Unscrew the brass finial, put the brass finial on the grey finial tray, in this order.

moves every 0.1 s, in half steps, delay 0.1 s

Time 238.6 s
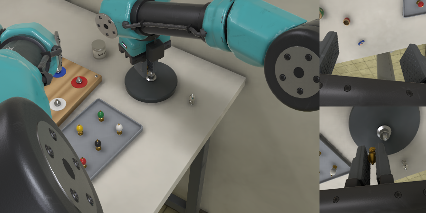C550 R493697437500600500584500555012 L442666365500600500587500550094

R442504417499526502500
R443502415499526502500
R447502423498526499500
R455502434498528499500
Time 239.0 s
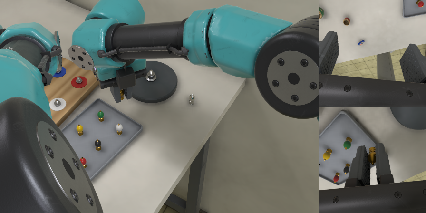C550 R481697420500600500593500537012 L442666365500600500587500550094

R464504445500526500500
R475506464499522502500
R484510478499516502500
R493508490500510500500
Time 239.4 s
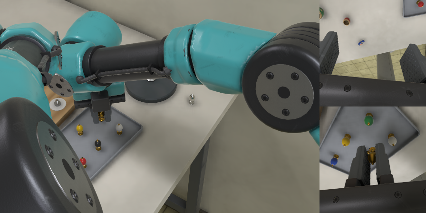C550 R472698408500600500598500518012 L442666365500600500587500550094

R498502496
hold
hold
R499510502
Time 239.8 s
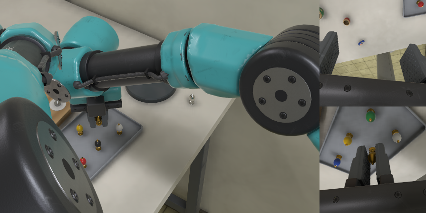C550 R472699406500600500599500514012 L442666365500600500587500550094

R499520504
R499528504
R499530504
R499528502
